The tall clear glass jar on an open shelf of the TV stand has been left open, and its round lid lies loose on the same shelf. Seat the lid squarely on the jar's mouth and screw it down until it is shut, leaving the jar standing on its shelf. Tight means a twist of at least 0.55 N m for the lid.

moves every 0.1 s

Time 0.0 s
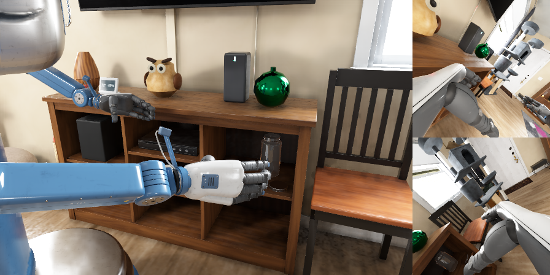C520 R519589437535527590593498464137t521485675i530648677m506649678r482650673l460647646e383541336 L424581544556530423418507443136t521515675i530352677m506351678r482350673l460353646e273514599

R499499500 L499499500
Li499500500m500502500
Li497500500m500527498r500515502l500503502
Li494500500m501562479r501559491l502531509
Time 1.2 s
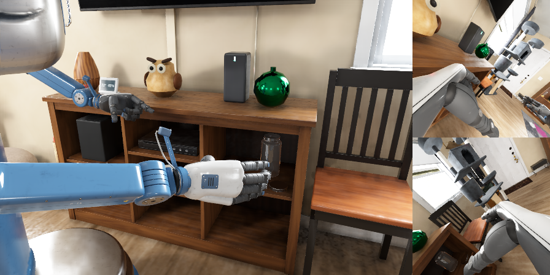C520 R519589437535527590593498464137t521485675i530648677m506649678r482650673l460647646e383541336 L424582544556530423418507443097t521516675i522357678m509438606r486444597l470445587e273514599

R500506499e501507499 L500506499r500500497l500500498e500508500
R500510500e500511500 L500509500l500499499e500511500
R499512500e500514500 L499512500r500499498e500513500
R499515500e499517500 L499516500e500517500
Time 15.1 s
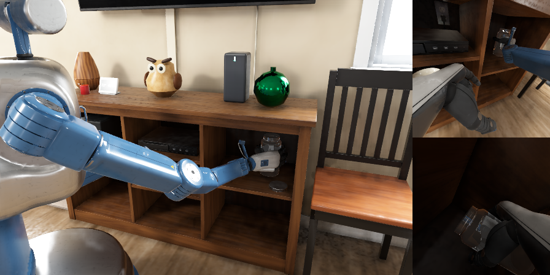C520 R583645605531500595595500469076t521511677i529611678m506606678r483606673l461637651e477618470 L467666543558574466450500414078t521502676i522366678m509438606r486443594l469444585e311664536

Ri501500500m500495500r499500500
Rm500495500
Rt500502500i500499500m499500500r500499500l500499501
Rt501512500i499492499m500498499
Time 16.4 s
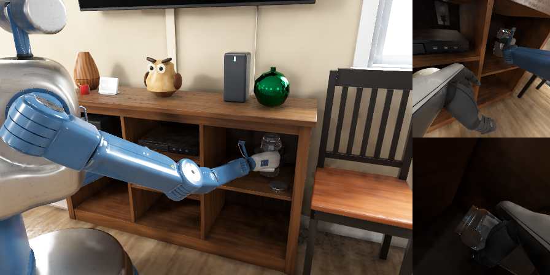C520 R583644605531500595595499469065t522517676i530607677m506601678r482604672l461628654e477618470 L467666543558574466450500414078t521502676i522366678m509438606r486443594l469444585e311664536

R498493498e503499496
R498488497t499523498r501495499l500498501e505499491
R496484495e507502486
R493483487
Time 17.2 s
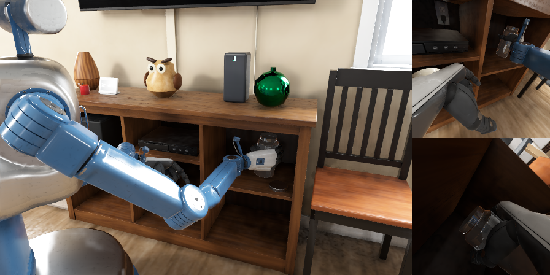C520 R575636589533501594594500467063t521517676i530607677m506597677r483602672l461630654e481629446 L467666543558574466450499414078t521502676i521366678m509438606r486443594l469444585e311664536

R477489451i500486498m500498499l501501500e499520440 L509497497501498501500e517504506
R478492450e494520443 L518495494502496503500e532507514
R480494449t499523498i500488499r500497499l500501499 L526494493502495504500e546508522
R481496447t502522499m500497499r500496499l500497501 L532492492503494505500e557508525
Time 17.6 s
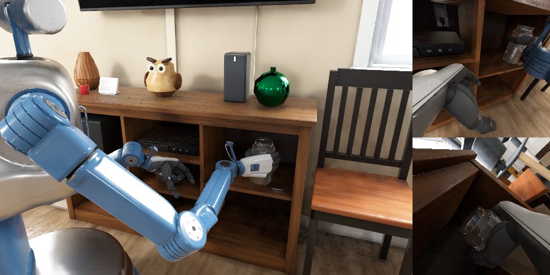C520 R566634568533501595595500467062t518519675i530607677m506598677r482602672l461631653e480636421 L475665541557577471455500411078t521502676i522366678m509438606r486443594l469444585e322666541

R482497447 L534492491503493506500e564505526
R482498448t504522499r500496499l500494502 L536491492502493506500e567501526
R482499448 L538492494502494505500e567496528
R480504450 L542493499501494504500e567491532
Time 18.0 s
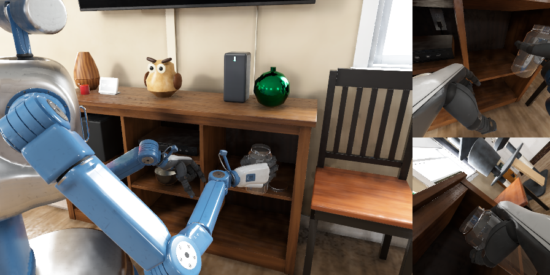C520 R558635546532500595595500468063t520518676i530607677m506598677r482602672l461627655e476638397 L491662538554582480465500406078t521502676i522366678m509438606r486443594l469444585e348667551

R478508451l500499500 L546493503501494502500e565487530
R475512454 L550493506500494501500e562484524
R474515455 L551493507500495501500e560480523
R473517456 L551493508500494500500e556481513
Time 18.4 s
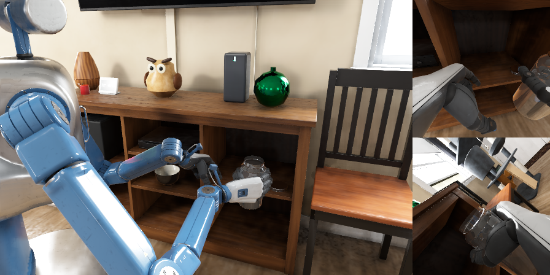C520 R548641527532500595595500468063t520518676i530607677m506598677r482602672l461626654e468639377 L512660541554583486474501404078t521502676i522366678m509438606r486443594l469444585e374660562

R473518456 L550494509500494500500e550485498
R472518456 L549496508499495500500e543487490
R473518455 L547498509499496499500e539486490
R473519456500500499500t504523498 L545501511500497499500
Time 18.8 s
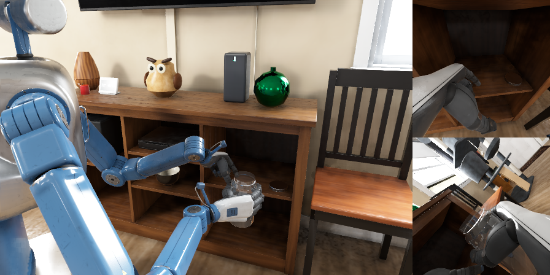C520 R536649508532500595595500468063t520518675i530607677m506598677r482602672l461627654e458638359 L533659545554583489481499402078t521502676i522366678m509438606r486443594l469444585e394654560

R473519456 L543503512
R472518456 L542504513
R473518456501500500500 L542504513500499499500e529483496
R472519456e481482467 L542504513e531481496
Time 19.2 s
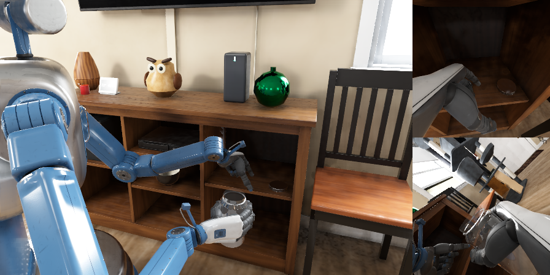C520 R525657489533500594594500467063t521519675i530607677m506598677r482602672l461626654e447633343 L552661551554584490482500402078t521502676i522366678m509438606r486443594l469444585e407647558

R473519456e484480469 L543504512e531480495
R474518457e486480471 L542505512e531479493
R475517461500500500500e487481475 L542505512500499499500e531476493
R480512470 L540504511e532471500
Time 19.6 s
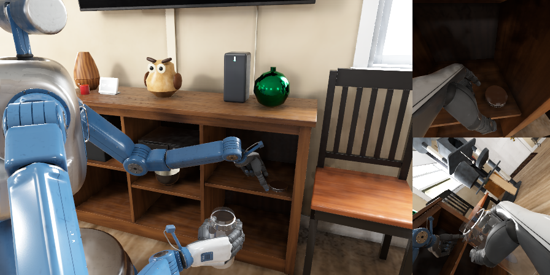C520 R514665472533500594594501467063t521519675i530607677m506598677r482602672l461626654e441624331 L570664556554584490483499401078t521502676i522366678m509438606r486443594l469444585e421638555

R487508480 L537503510500499498500e531466508
R494503491 L528502509e524471508
L517501506e516481504
R499498500 L507501502e508491501
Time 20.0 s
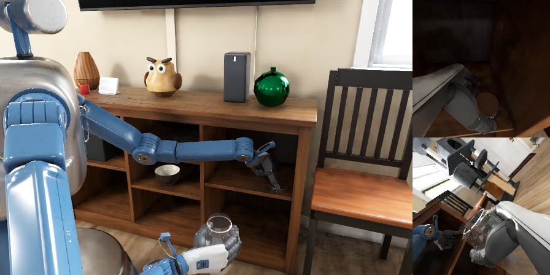C520 R512667468533499594594501467063t521519675i530607677m506598677r482602672l461626654e439621328 L581665559555583491484500401078t521502676i522366678m509438606r486443594l469444585e431626558

Le503497500
hold
R499498500499500500500
L499499500
R500498500t504522499m500498499l500501500 L500499500t500497500i500503500
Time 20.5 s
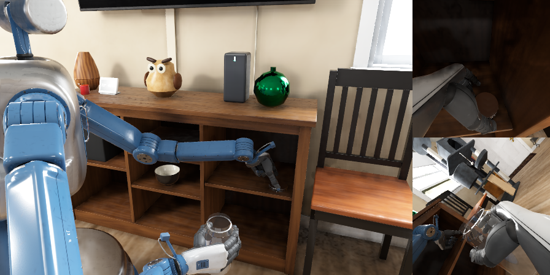C520 R512667468533499594594500467063t521519675i530607677m506598677r482602672l461626654e439621328 L581665559555583491484500401078t521502676i522366678m509438606r486443594l469444585e431625559

R500498500499500500500 L502503498t500494500i500506500e506494500
L504508495t500494500i500506500e509490501
L503512497t500494501i500506501m500500499r500500499l501500499e508493499
L501513499t500498500i500501500m499500500r499500500l501500500e504498497
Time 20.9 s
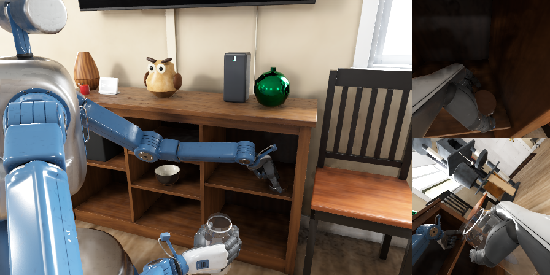C520 R512667468533500594594500467063t521518676i530607677m506598677r482601672l461628654e439621328 L583669558555583491484500401068t522495677i522373678m509438605r486443594l470444585e433623559

L499512500e502499498
L499510500e502497499
L498509500t498501500m501500500e503497499
Lr501500500e503500497
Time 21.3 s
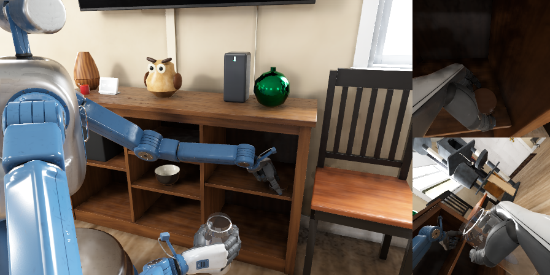C520 R512667468533499594594500467063t521518676i530607677m506598677r482601672l461628654e439621328 L583671558556582491484500401067t524494677i522373678m508438605r485443594l470444585e433622560

Rl501500500 L499509501
Lt496501500i498500500
Lt496499500i498503500
L499505500t497495500i499506500
L499502500i499507500
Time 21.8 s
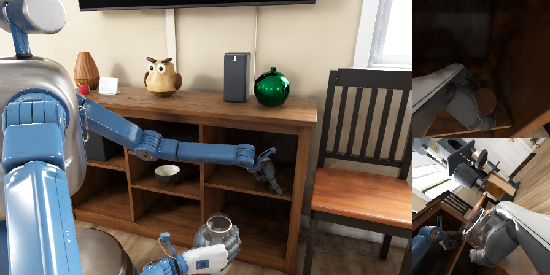C520 R512667468533500594594500467063t521518676i530607677m506598677r482601672l462629654e439621328 L583671558556582491483500401067t524494677i522373678m509438605r486443594l470444585e433623560

L499501500
Lt498494500i499507500
Li499507500
Lt499495500
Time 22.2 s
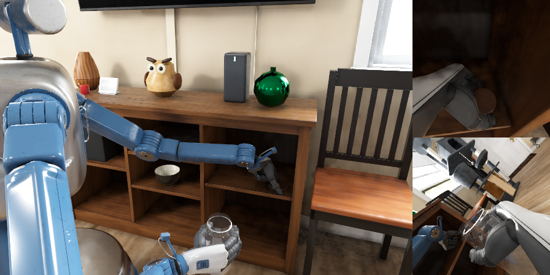C520 R512667468533500594594500467063t521518676i530607677m506598677r482601672l462629654e439621328 L583671558556583491484500401060t523490677i521379678m509438605r486443594l470444585e433622560

Rt502522498l500501500 Lt499495500i500506500
Lt498495500i500506500
Lt498495500i500506500
Rt502522499l501504498 Lt498495500i500505500
Lt498500500i500501500
Lt499490500i501510500m500500498r500500498l500500499
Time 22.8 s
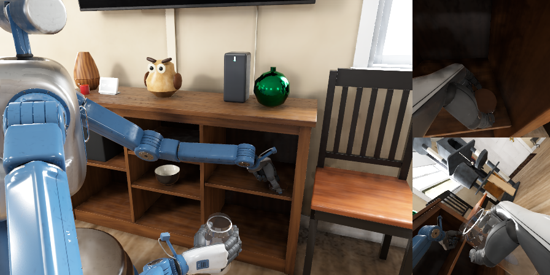C520 R512667468533500594594500467063t522518676i530607677m506598677r482601672l461633653e439621328 L583671558556583491484500401054t523487677i522384678m509438605r486443594l470444585e433622560

Lt499480498i501520498m500501495r500500496l500500496
Lt500470496i502528496r500500496l501500496
Lt500471497m500500495r500500496l501499496
Lt500470496i502530495m500500495r499500496l501499496
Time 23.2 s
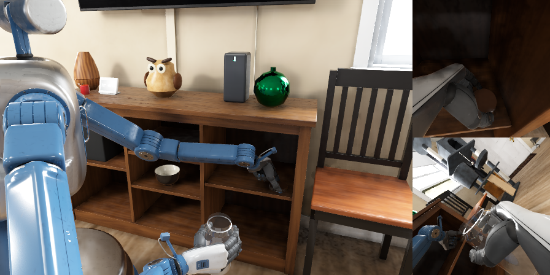C520 R512667468533500594594500467064t522518676i530607677m506598677r482601672l462633653e439621328 L583671558556583491484500401051t523484677i522386678m509439600r486443589l470444580e433622560

Lm500500496r499500496
Lm500500496r500499496l500499497
Lm500500496r500499496l500499497
Lm500500496r500499496l500499497
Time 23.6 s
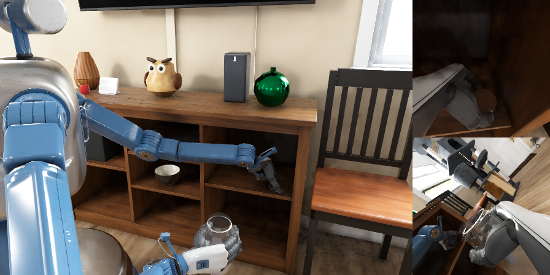C520 R512667468533500594594500467064t522518676i530607677m506598677r482601672l462633653e439621328 L583671558556583491484500401051t523484677i522386678m509439594r486442584l470442576e433622560

Lm500499496r500499497l500499497
L498501501
L498500501m500498498r499498498l500499498
L498497501
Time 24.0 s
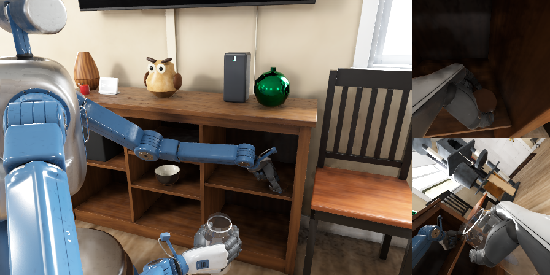C520 R512667468533500594594500467064t522518676i530607677m506598677r482601672l462633653e439621328 L583671558556583491484500401051t523484677i522386678m509437590r486441581l469441573e433622560

L498493500
L496488497t501471496r500498499
L493484493500501500500
Rt501523498 L486484483500503500500
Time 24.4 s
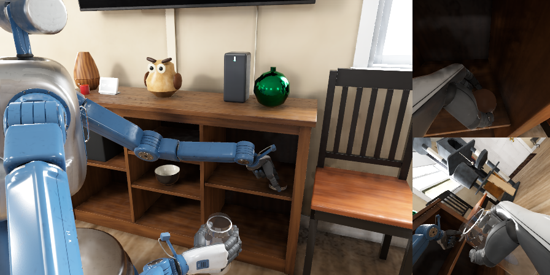C520 R512667468533500594594500467064t522518676i530607677m506598677r482601672l462633653e439621328 L581667556555583491483500401052t522484676i521386678m509436589r486439579l469441572e432623561

L479484473500505500500e488511508
L472485463500507500500e484514508
L469485459500508500500e483515506
L469485456499509501500e484515503
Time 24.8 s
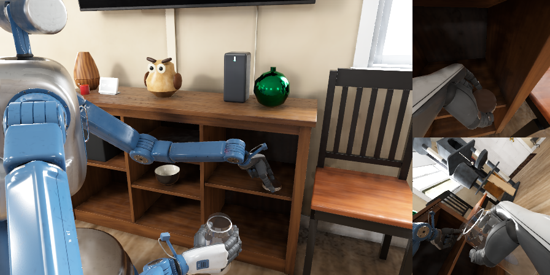C520 R512667468533500594594500467063t522518675i530607677m506598677r482601672l462633653e439621328 L571661542555583487475501403052t522484676i521386678m509436589r486439579l469441572e426629564

L469486457499509501500e486513502
L468485457499509501500e487512501
L468484457499509500500e489510500
L467483458500509501500e491509499
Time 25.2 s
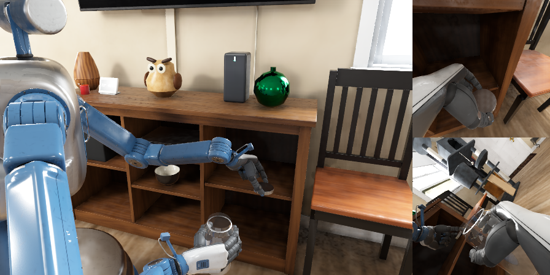C520 R512667468533500594594500467063t522518675i530607677m506598677r482601672l462633653e439621328 L557655524553582480464500407052t522484676i521386678m509436589r486439579l469441572e420635565

Rt500522499m500499500 L467483459500509501500e492507498
L467481459499508501500e494507496
L467481459499508501500e496506495
L467481458499508501500e497505493
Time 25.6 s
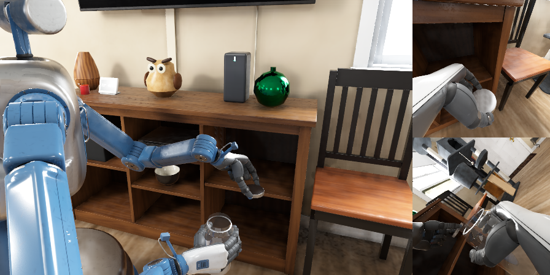C520 R512667468533500594594500467064t521518676i530607677m506598677r482601672l462633653e439621328 L543648507550583474454501411052t522484676i521386678m509436589r486439579l469441572e417638564

L467481459500508501500e498504492
L466481459500508501500e500504491
L466482459499508501500e501504490
L468483459499508501500e501504488
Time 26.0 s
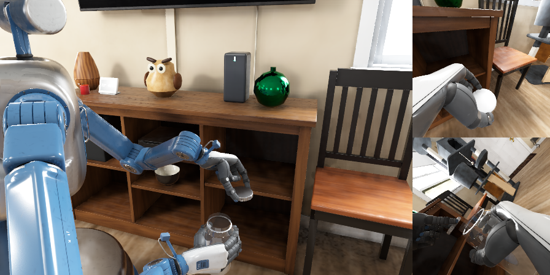C520 R512667468533500594594500467064t521518676i530607677m506598677r482601672l462633653e439621328 L529640490547583469445501417052t522484676i521386678m509436589r486439579l469441572e416640561

L469486460500508501500e501504485
L470492461500507500500e500505484
L471498461500506500500e499506484
L473501463499505501500e499506483
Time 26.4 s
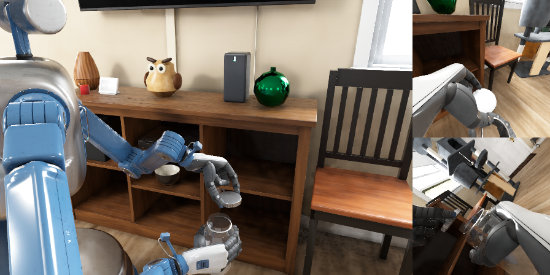C520 R512667468533500594594500467064t521518676i530607677m506598677r482601672l462633653e439621328 L517637473544583465437501422052t522484676i521386678m509436589r486439579l469441572e416642555

L475502466499505501500e498506483
L480504474t503471496e497505488
L486506482500503500500
L493506492
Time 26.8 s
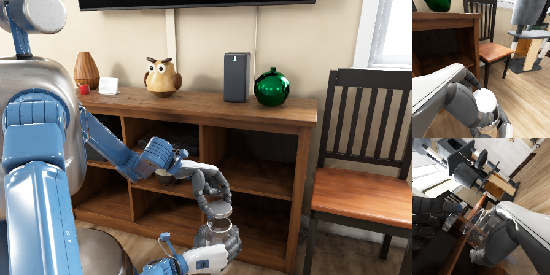C520 R512667468533500594594500467064t521518676i530607677m506598677r482601672l462633653e439621328 L508639462542583463433501425052t523484677i521386678m509436589r486439579l469441572e415644549

L497505498
L499502500
hold
Lt500471496
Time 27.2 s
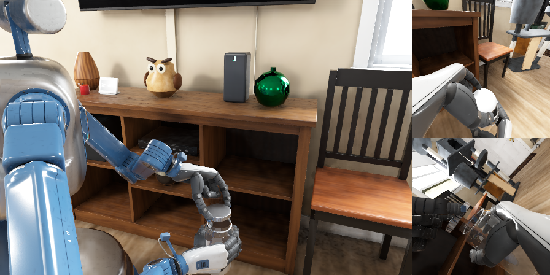C520 R512667468533500594594500467064t521518676i530607677m506598677r482601672l462633653e439621328 L508641461542583463433500426052t524484677i521386678m509436589r486439579l469441572e414644549

hold
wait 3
L499498501
hold
hold
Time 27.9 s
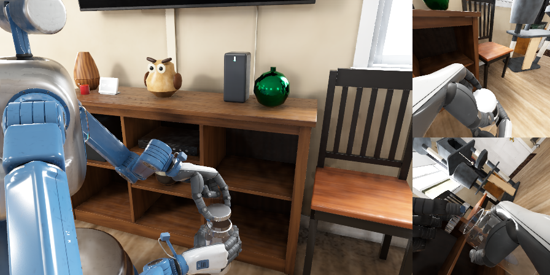C520 R512667468533500594594500467064t521518676i530607677m506598677r482601672l462633653e439621328 L508641461541583463433500426052t523484676i521386678m509436589r486439579l469441572e414644550

L499499501
hold
R500498499498500500500 L499500499
R500498498496500499500 L500501495
R501499497495500497500 L501503492e504499495
R501499497494500497500 L502504491e507496498
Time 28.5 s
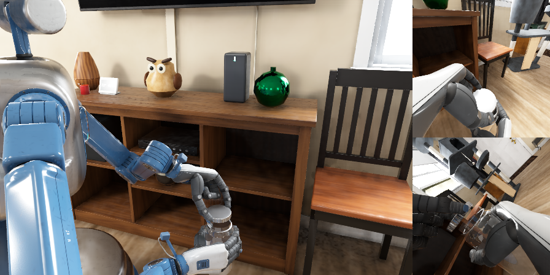C520 R512667467533503594594497467064t521518676i530607677m506598677r482601672l462633653e439620327 L508642460541583463433500426052t523484676i521386678m509436589r486439579l469441572e414644548

R501499498495500498500 L501504493e508493502
L500503496e507493505
L499504500e505495507
L499505501e501498505
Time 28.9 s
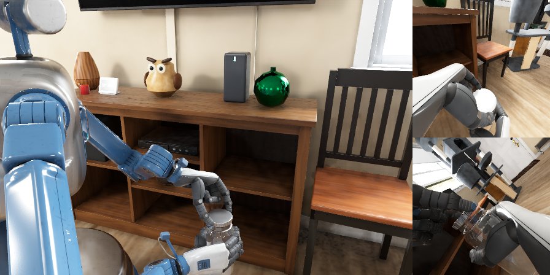C520 R513668467533506594594494467064t521518676i530607677m506598677r482601672l462633653e440620327 L509644458542583463433501426052t523484676i521386678m509436589r486439579l469441572e417642550

L499505501
L499505500
L499504500
hold
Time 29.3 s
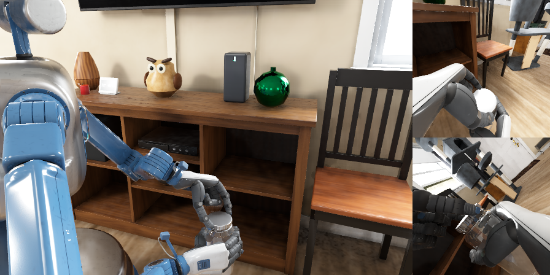C520 R513668467533506594594494467064t521517676i530607677m506598677r482601672l462633652e440620327 L509647458542583463433500426052t523484677i521386678m509436589r486439579l469441572e416642551

hold
R500497500 L499499501
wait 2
R499498500500495500500 L499499500499501500500
R498497501500490500500 L499499501499502500500
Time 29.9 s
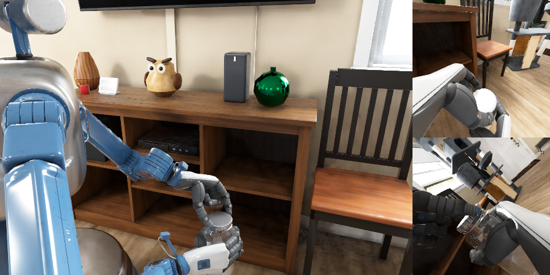C520 R512668467531505595595494469064t521517676i530607677m506598677r482601672l462633652e440619326 L509647458542583462433500426052t523484677i521386678m509436589r486439579l469441572e416643551

R497497501500481499500 L500499501500504501500
R496497502500474499500 L500499501500506501500
R496497500499472500500m501498499r499497499 L500499500499506500500
R495497499498473500500 L499500500499506500500
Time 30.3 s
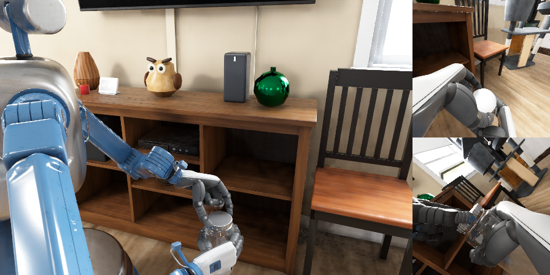C520 R509668468500504600600494500064t521518676i529607677m506598677r482601672l462633652e449609324 L509647458539583460428501431052t522484676i521386678m509436589r486439579l469441572e416642554

R496498499498475499500 L499499500499506500500
R497498499498476499500 L500499501499506500500
R497498499498476499500 L500499501499506500500
R496497499498476499500 L500499501499505501500e502496510
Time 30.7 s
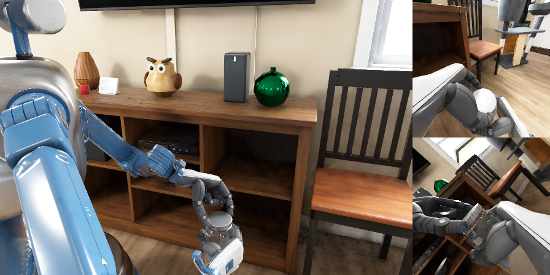C520 R506668468466504594594494534064t521518676i529607677m507598677r481601672l461633652e460601326 L509647458536583457422501437052t522484676i521386678m509436589r486439579l469441572e415641558

R496498498498475499500 L500499500499505501500
R496498498498474499500i500489500 L500499500500506500500
R496498498498472498500i500488499 L500499501500507500500
R496498498499468498500i500486499 L500499501499507500500
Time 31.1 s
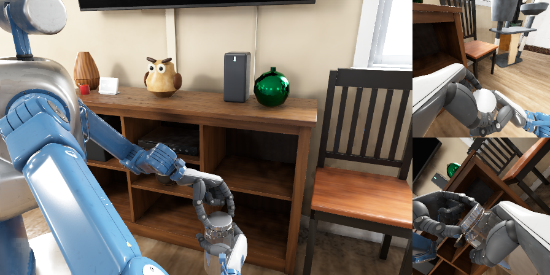C520 R503668466435503576576494565064t521518676i529608677m507598677r481601672l461633652e472599334 L509647458532583455418501443052t522484676i521386678m509436589r486439579l469441572e416640562

R496498497499465498500e540503545 L501499501499508500500
R496498497498464498500 L501499501499508500500
R497498496498464498500i500488499 L501498501499508500500
R497498496499464498500 L501499501499508500500
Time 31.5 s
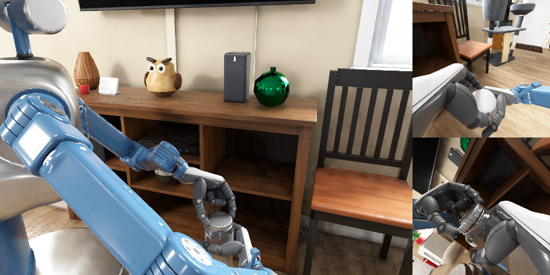C520 R500668462407503537536494593064t521518676i529608677m507598677r481601672l461633652e486601353 L509647458527583451412500452052t522484676i521386678m509436589r486439579l469441572e415638567

R497498497500465498500i500486499 L501499501499508500500
R498498497500466498500 L500498501499507500500
R498498497500471498500 L500498501500506500500
R498498498500479498500 L500498500500504500500
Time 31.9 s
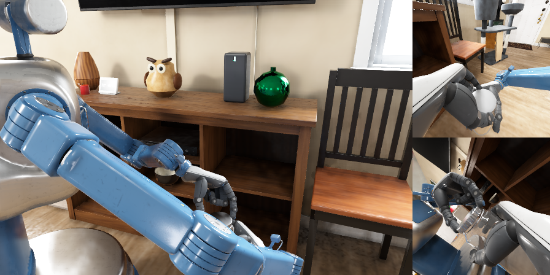C520 R499668457400503493493493600064t521517676i529608677m507598677r481601672l461633652e497604376 L509647458521583449408500461052t523485676i520386678m509436589r486439579l469441572e415636571

R498498499500487498500t502523498i500488499
hold
L500498500500501499500
L500499500
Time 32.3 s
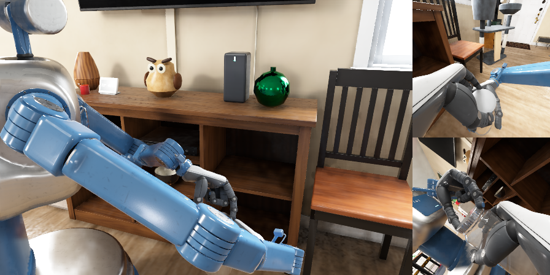C520 R499667456402504483482493598064t521518676i529608677m507598677r481601672l461633652e498605382 L509647458521583448407500463052t522485676i521387678m509436589r486439579l469441572e415636571

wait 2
R498498501 Lt500485499i502515499
Lt500499500i500501500
Ri500487499m499498499r501496499l500502499 Lt500501500i500499500
hold
Lt501500500i500499500
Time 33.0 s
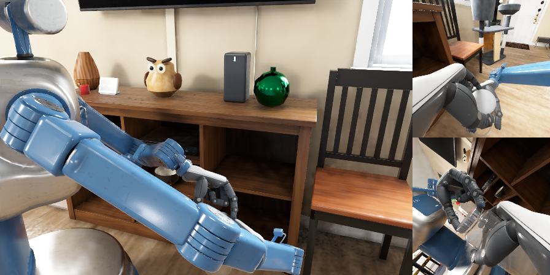C520 R499668457402504482482493598064t521518676i529608677m506598677r482601672l461633652e498605382 L509647458520583448407500463056t522488676i520385678m509436589r486439579l469441572e415636571

Lt501500500i500499500
Lt501503500i500495500m500500501r500500501l500500501
Lt500506500i501491500m500501507r500501502l500501502
Lt499509500i501489500m500503510r500503508l501503507
R500498500500500498500 Lt499505500m500502511r500502505l502504507
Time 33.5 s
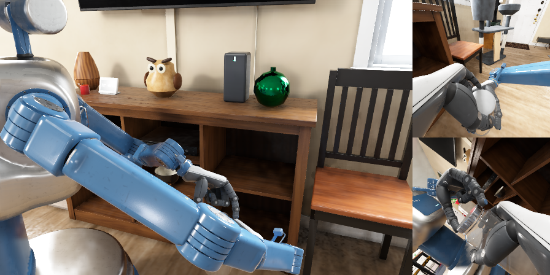C520 R498668457402504482482494598064t521518676i529608677m506598677r482601672l461633652e499605382 L509647458521583448407500464066t522494677i521375678m509438596r486441583l469442575e415636571

Lt499501500i500497500m500500508r500502509l501502507
Lm500499505r500501507l501500505
R499498501500503499500 L499498501500499500500t500499500r500501506l500499504
R499498501500507499500 L499499501500498500500t500499500l500500503
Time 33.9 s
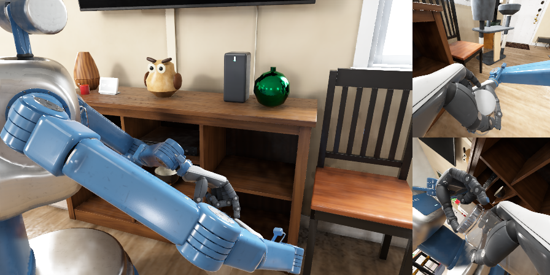C520 R499668457402505483483494598064t521518676i529608677m506598677r482601672l461633652e498604381 L509647458521583448407500463069t521495676i521372678m509438604r486443593l470444583e415636571

R500498502500515499500 L498499500500497500500m500500501
R500498503501525499500 L498499499500495500500e501502494
R501498504500533499500 L498499499500493500500l501500500e501503491
R502497504500538500500 L498500499500492500500
